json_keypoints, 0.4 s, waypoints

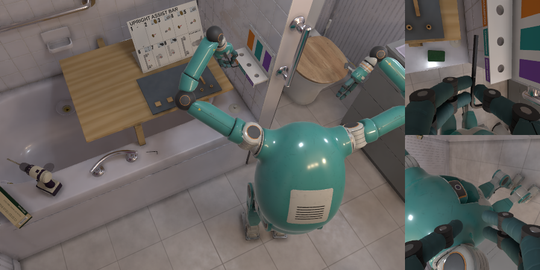R 287 -212 1078, -42 60 -69, 40 -56 -73, 24, tips 0 -21 145, 12 20 147, -12 20 147. L 468 292 1117, 18 -37 -91, 22 -89 40, 1, tips 0 10 145, 12 -8 147, -12 -8 147. Base. Camera -680 500 2329, 52 -4 -85, -5 -100 2
{"right": {"points": [337.4, -283.1, 1159.8, 278.5, -199.4, 1093.4, 296.0, -223.7, 1061.7], "thumb": [0.0, -20.8, 145.2], "index": [11.5, 19.9, 146.7], "middle": [-11.5, 19.8, 146.7]}, "left": {"points": [446.2, 336.1, 1226.2, 470.1, 282.8, 1120.9, 465.6, 301.1, 1112.6], "thumb": [0.0, 9.6, 145.2], "index": [11.5, -8.0, 146.7], "middle": [-11.5, -8.2, 146.9]}, "base": [0.0, 0.0, 0.000]}

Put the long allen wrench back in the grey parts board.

{"right": {"points": [337.4, -283.1, 1159.8, 278.5, -199.5, 1093.3, 295.9, -223.7, 1061.7], "thumb": [0.0, -20.7, 145.3], "index": [11.5, 19.8, 146.7], "middle": [-11.5, 20.0, 145.8]}, "left": {"points": [502.1, 405.7, 1133.6, 517.7, 366.2, 1021.0, 501.5, 377.2, 1016.7], "thumb": [0.0, -1.4, 140.1], "index": [11.5, 0.8, 142.8], "middle": [-11.5, 0.3, 143.4]}, "base": [0.0, 0.1, 0.000]}
